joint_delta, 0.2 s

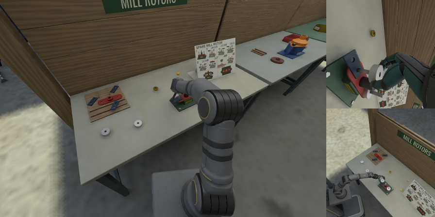R joints 8 30 15 94 -76 21 30, 633 -19 133, 26 -56 -79, 91 41 0, 42, tips 12 12 104, 18 67 105, 3 66 106. Torso joints 551. Base. Head -6 49. Camera 18 151 671, 66 -6 -75, -10 -100 0

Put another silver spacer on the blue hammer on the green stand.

R478515473507446486564486t503536488i499476495m500486497 E499500
